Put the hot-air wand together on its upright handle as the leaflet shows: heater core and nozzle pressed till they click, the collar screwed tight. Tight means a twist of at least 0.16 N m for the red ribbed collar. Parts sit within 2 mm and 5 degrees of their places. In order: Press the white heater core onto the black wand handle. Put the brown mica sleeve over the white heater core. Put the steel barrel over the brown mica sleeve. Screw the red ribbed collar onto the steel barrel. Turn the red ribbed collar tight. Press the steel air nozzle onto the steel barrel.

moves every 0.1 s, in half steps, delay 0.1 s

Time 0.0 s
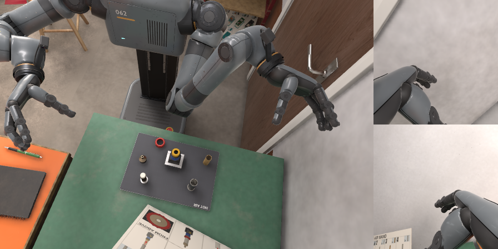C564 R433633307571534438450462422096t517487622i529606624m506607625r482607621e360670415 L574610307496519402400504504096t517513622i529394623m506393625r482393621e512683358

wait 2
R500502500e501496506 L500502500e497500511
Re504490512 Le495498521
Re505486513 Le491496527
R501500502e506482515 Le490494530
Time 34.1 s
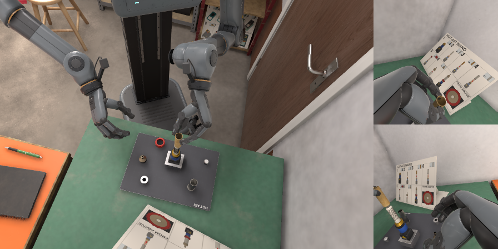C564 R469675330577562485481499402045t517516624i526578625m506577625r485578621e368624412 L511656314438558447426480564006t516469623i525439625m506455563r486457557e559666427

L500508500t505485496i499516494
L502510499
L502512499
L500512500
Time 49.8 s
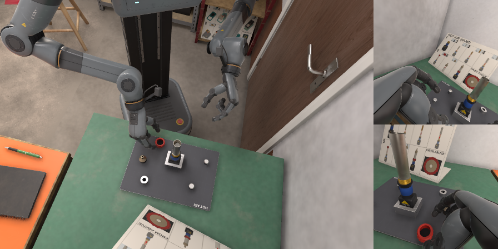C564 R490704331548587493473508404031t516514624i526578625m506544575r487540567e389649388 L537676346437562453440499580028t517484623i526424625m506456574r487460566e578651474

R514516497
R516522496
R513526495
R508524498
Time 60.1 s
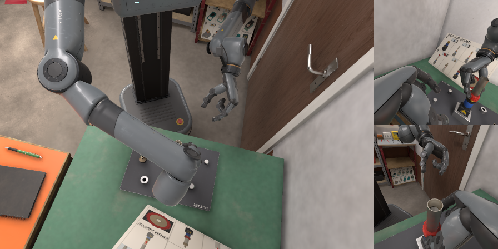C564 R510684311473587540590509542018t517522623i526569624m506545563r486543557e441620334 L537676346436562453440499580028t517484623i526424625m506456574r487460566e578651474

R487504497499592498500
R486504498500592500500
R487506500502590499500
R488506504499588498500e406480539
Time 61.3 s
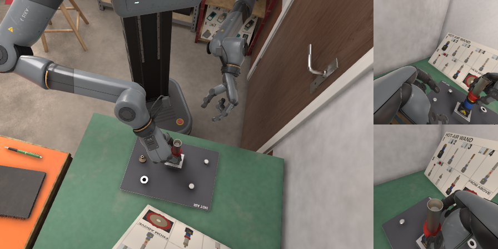C564 R507684312546588515517508402018t516522623i526569624m506545563r486543557e395635359 L537676346437562453440499580028t517484623i526424625m506456574r487460566e578651474

R498502510500592500500e574586539
R501502511498592501500e591572525
R503502510498590501500e604562519
R505502509500584500500e609550516
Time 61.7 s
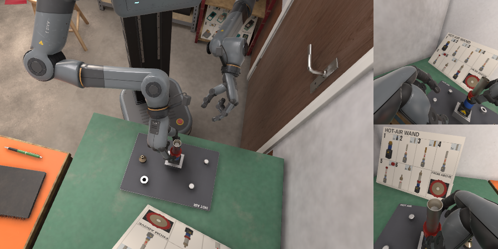C564 R507684313545587482452507412018t516522623i526569624m506545563r486543557e409653368 L537676346437562453440499580028t517484623i526424625m506456574r487460566e578651474

R505502509500574500500e602536515
R504502507500558500500
R502500504500540500500e563516517
R501502502501520502500
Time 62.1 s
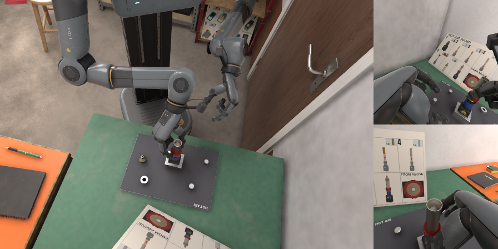C564 R508684314533587463417508445018t516522623i526569624m506545563r486543557e429661371 L537676346437562453440499580028t517484623i526424625m506456574r487460566e578651474

hold
R498500501498502501500
Rt504514498
hold
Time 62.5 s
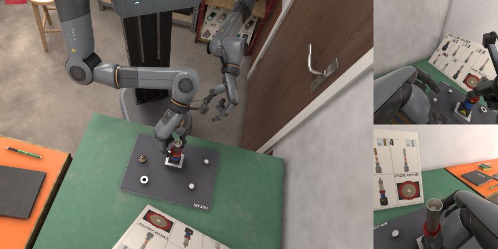C564 R508684314530587461414507449018t516522623i526569624m506545563r486543557e433662373 L537676346437562453440499580028t517484623i526424625m506456574r487460566e578651474

Rt502508499i499492498
Rt500502500i500499500
R499502498502492499500t499500499i500501500
R496502497500476500500t499499499i500501500
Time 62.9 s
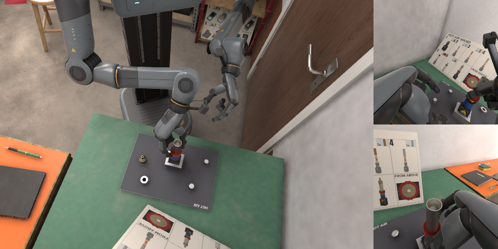C564 R508684314530587461414507449020t517521624i526570625m506545563r486543557e433662373 L537676346437562453440499580028t517484623i526424625m506456574r487460566e578651474

R495500494500456500500t499498500i500501500
R494500492500432500500t499497500i500502500e403472487
R494498492499412498500t500495500i500505500m500499503r500499503e381454482
R495498489499400498500m500498507r500498506e376436478
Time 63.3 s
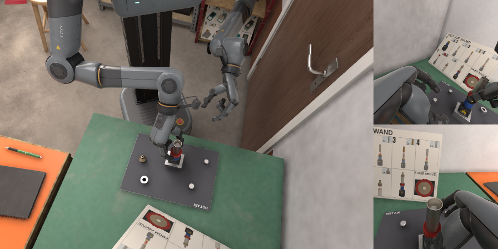C564 R507685313544587480449507414025t516518623i526573625m506545564r486543557e414657370 L537676346436562453440499580028t517484623i526424625m506456574r487460566e578651474

R498498487500392500500t501498500m500498508r500497507e387418468
R501498488502390499500m500500507r500498506e409400454
R503496489501396497500i500501500m500501505r500499504e439394442
R503496489501410497500
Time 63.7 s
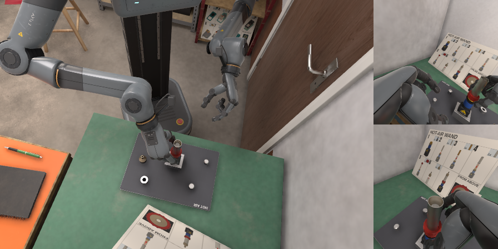C564 R507685312546588514516508402027t516516623i526576625m506543572r487540565e398643364 L537676346437562453440499580028t517484623i526424625m506456574r487460566e578651474

R503496489501422497500
R503496489502428499500m500500501r500500501
R503498489502430499500
R506496490502430499500
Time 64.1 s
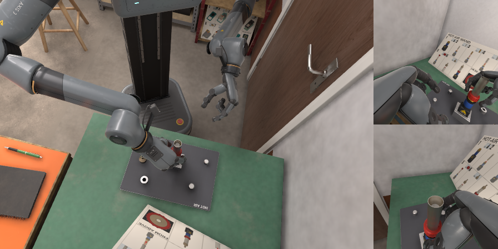C564 R507685311530587538568508427028t517516623i526577625m506544574r487540566e396623350 L537676346437562453440499580028t517484623i526424625m506456574r487460566e578651474

R510496493502426499500
R513496495502416499500
R515496499502404499500
R517496503503396501500
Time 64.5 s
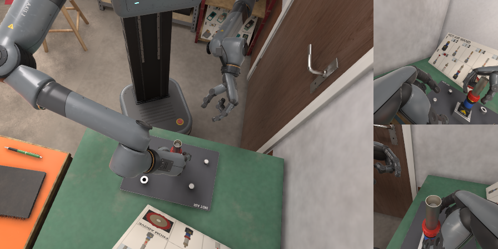C564 R508685310500587550599508486028t517516623i526577625m506544575r487540567e415620338 L537676346437562453440499580028t517484623i526424625m506456574r487460566e578651474

R518496504501392502500
R517496507501390502500
R514496511501390502500
R511496512501396502500
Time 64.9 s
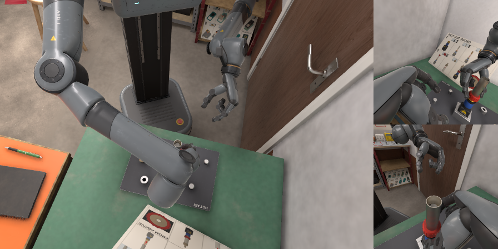C564 R510685311464587535579508561028t517516623i526577625m506544575r487540567e448620335 L537676346437562453440499580028t517484623i526424625m506456574r487460566e578651474

R506498512500406504500
R505498511500426504500
R504496507499446503500
R500498504499470503500e531490511
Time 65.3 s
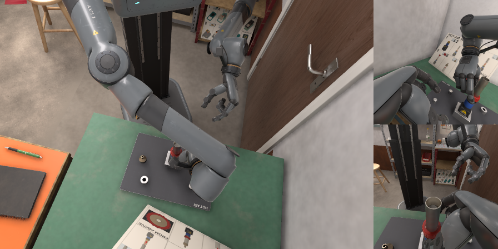C564 R511685312450586513538508592028t517516623i526577625m506544575r487540567e467618339 L538676346437562453440499580028t517484623i526424625m506456574r487460566e578651474

hold
hold
R500500500500500500500
Rt500503500i500498500
Rt500505500i499496500
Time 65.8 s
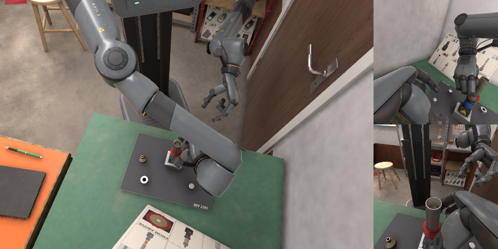C564 R511685312449586508530509595028t517516623i526577625m506544575r487540567e471616341 L537676346437562453440499580028t517484623i526424625m506456574r487460566e578651474

Ri499496500
Rt500504500i499496500
Rt500503500i499496500
Rt500503500i499496500
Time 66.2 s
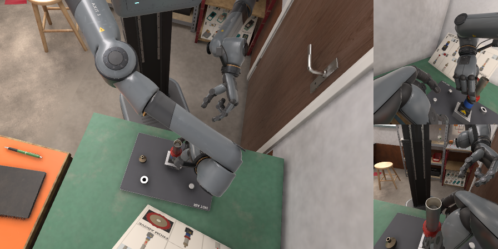C564 R511685312449586508530509595021t517520623i526573625m506544575r487540567e471616341 L537676346437562453440499580028t517484623i526424625m506456574r487460566e578651474

Rt500498500i500498500
Rt501504499i500496499r500500499
Rt501510499i499491498m500500497r500500497
Rt501515497i499487496
R500498500500502500500m500500497r500500497
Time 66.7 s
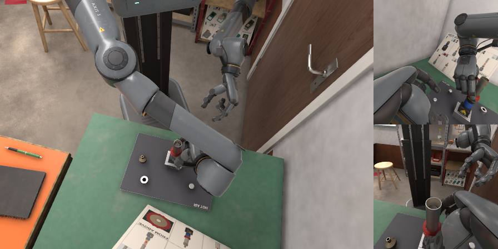C564 R511685312449586508530509595018t517522623i526570625m506544573r487540565e471616341 L537676346437562453440499580028t517484623i526424625m506456574r487460566e578651474

R501498497500516500500t502514497i499486496m500500497r500500497
R500498496500534500500m500500497r500500497
R497498495499554498500i499486497m500500497r500500497
R495500494501570497500m500500497r500500497
